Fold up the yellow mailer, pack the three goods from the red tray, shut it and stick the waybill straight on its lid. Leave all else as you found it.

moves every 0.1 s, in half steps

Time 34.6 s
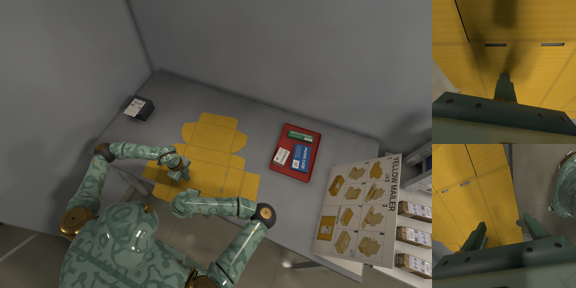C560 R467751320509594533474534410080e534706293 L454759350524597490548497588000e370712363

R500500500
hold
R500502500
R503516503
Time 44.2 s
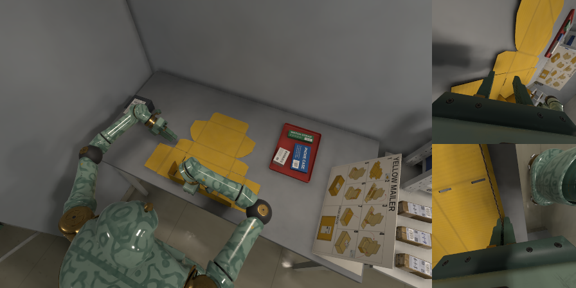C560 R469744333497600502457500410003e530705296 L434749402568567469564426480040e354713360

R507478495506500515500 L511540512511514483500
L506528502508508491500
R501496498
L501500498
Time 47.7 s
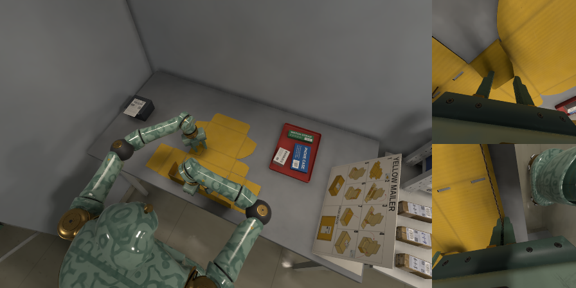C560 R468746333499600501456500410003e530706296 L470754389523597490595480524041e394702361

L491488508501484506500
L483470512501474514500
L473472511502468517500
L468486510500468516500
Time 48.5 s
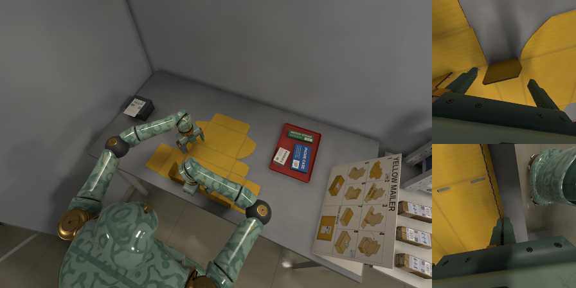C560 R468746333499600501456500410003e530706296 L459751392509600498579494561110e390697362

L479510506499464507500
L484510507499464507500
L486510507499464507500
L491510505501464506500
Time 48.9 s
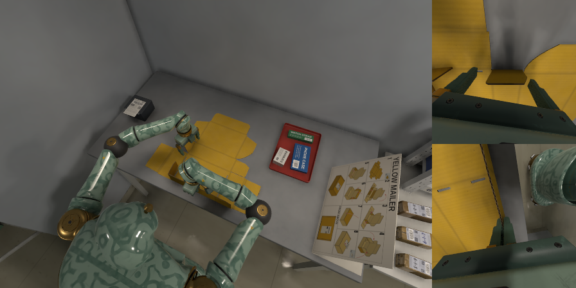C560 R468746333499600501456500410003e530706296 L455753394504600499563498578110e389697362

L492508506501464506500
L492508506501468506500
L496506505500480503500
hold
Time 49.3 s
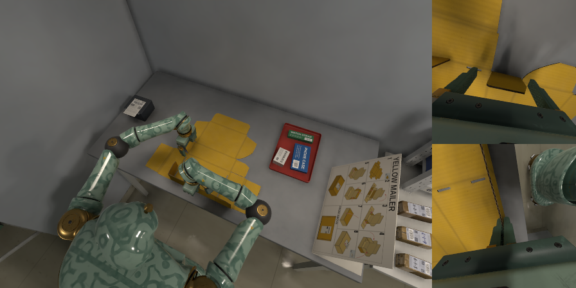C560 R468746333499600501456500410003e530706296 L454754394501600500541499591110e389698362

hold
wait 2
L499502502
hold
L499502504
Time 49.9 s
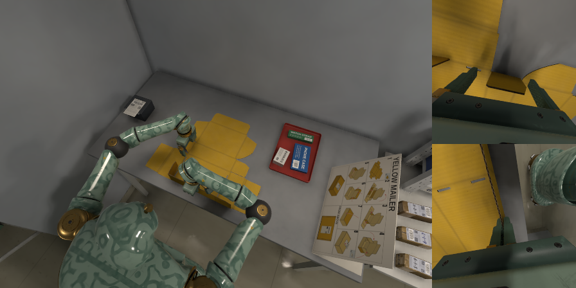C560 R468746333499600501456500410003e530706296 L454754395501600501541499591110e389698362

hold
hold
hold
L499502492500500500494
L497504485
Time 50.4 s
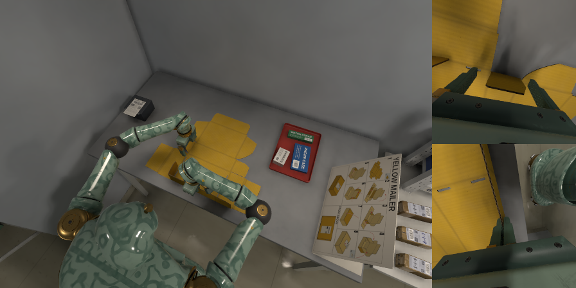C560 R468746333499600501456500410003e530706296 L454755394501600501541499591104e389698362

L497504487
L499498494
L498478493
L492456488
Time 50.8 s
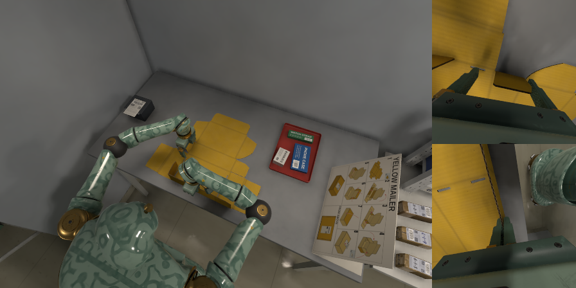C560 R468746333499600501456500410003e530706296 L453754392501600501541499591104e387698363

L487448479
L483450468499500502500
L479462459
L474470456
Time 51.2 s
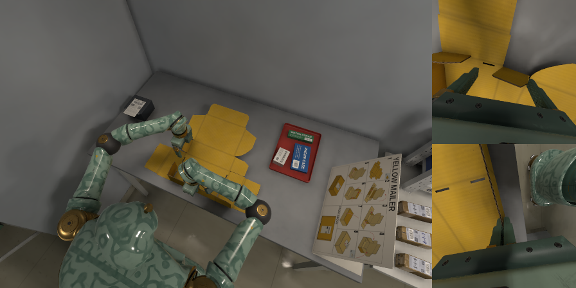C560 R468746332499600500457500410003e530706296 L450743386501600501541499591105e382692363

L472478449
L472486446
L472496449
L473508451
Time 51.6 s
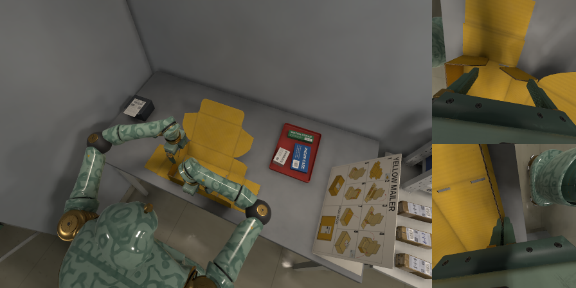C560 R468746332498600500457499410003e530706296 L446739377501600502541498591105e374690363

L476514457
L482520465
L489524478
L495528488495500503494
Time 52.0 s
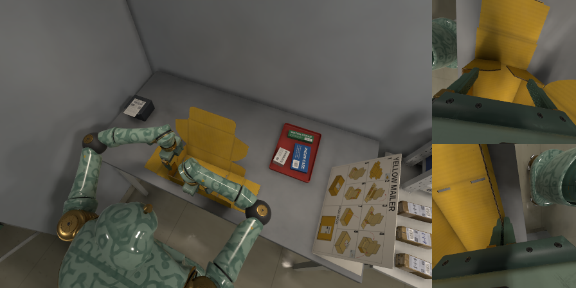C560 R468746332498600501457500410003e530706296 L441740368502600503541497591104e369692363

L501530496
L504532498495500503489
hold
L503526503493500502492
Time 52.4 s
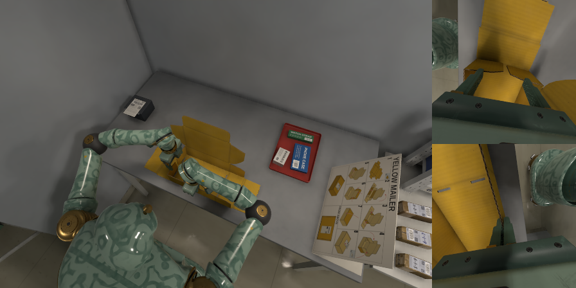C560 R468746332499600501457500410003e530706296 L441741367501600503540497591085e370692363

L502526504
hold
hold
R499512502 L504526508
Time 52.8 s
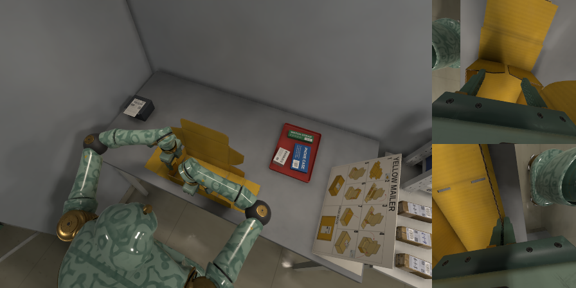C560 R468746332498600500457500410003e530706296 L441742366500600501540499592077e370693364

R499504502498502499511
R499502502
R504494501500500500500
R523466491
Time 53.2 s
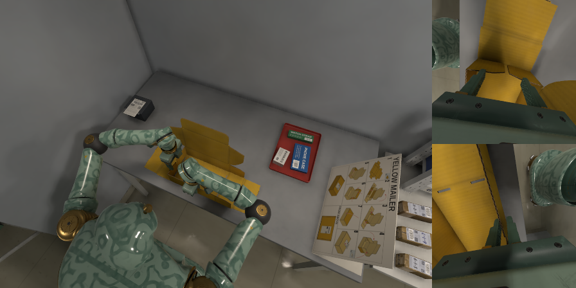C560 R468746332499600500457500410014e530706297 L441742367501600501540498592077e370693364

R542438480500500503500
R543444476501498506500 L502526507
R537470474503494513500
R537492468503490521500
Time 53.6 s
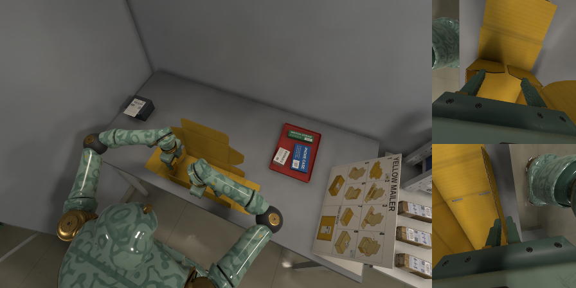C560 R477736326492600502459499409014e538701290 L441742367501600501540498592077e370693364

R543504463504488529487
R546514460504486529500
R549526460504488527500
R555544462502490523500
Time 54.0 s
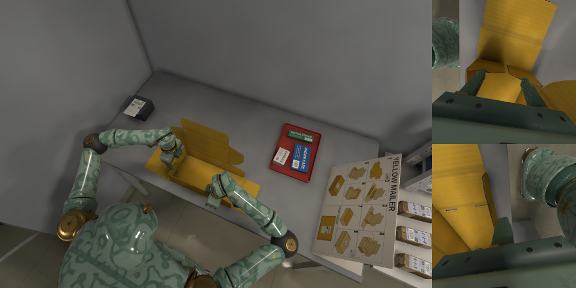C560 R485738318474597504468496405000e550711272 L441742367501600502540498592077e370693364

R561560464500490518500
R557560472499490514500
R547550484498492512500
R538534511
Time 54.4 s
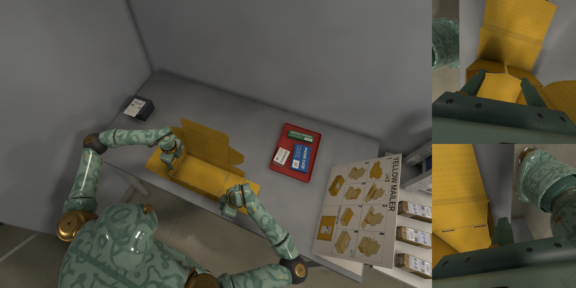C560 R496749312463593503475493403000e556718253 L441742367501600502540498592077e370693364

R533520538500496503500
R524512562503494500500
R513508573503494500500
R493504577501494498500
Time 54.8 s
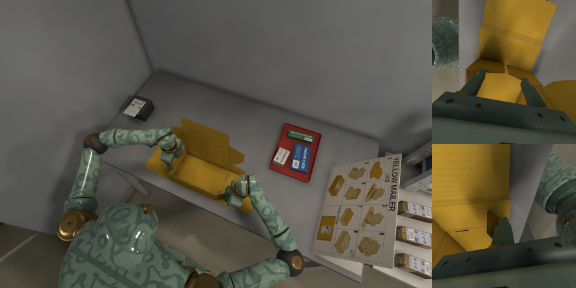C560 R501752324461592502479493402000e555719259 L442742367501600502540498592076e370693364

R474502572501494498500
R454500558504494498500
R442500543506494499500
R433500522506492499500
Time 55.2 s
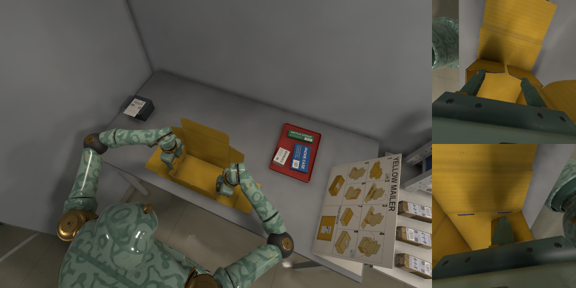C560 R491752334462592502484496401000e548719272 L442742367501600501540498592077e370693364

R430502507503492500500
R440502494
R456502487502498501500
R479500491
